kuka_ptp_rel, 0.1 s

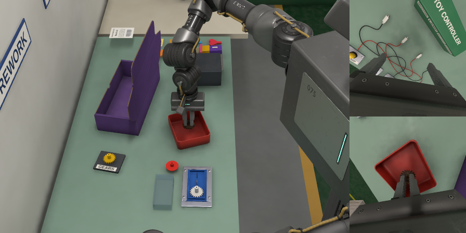R joints 87 82 -120 125 -62 -18 62, 288 -481 61, 0 0 -100, 92 -40 0, 11. L joints 53 -11 -15 57 16 -111 14, 669 97 142, 0 0 -100, 19 -98 0, 110. Torso joints 769. Camera 689 609 1240, -22 -68 -70, -94 35 -4

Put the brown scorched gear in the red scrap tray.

R: PTP_REL {A1 -1.33, A2 -0.62, A3 -0.40, A4 -0.96, A5 1.78, A6 -0.54, A7 -0.76}
R: GRIP(0.0)
L: PTP_REL {A1 -0.05, A2 0.02, A3 -0.02, A4 0.12, A5 0.01, A6 -0.06, A7 0.00}
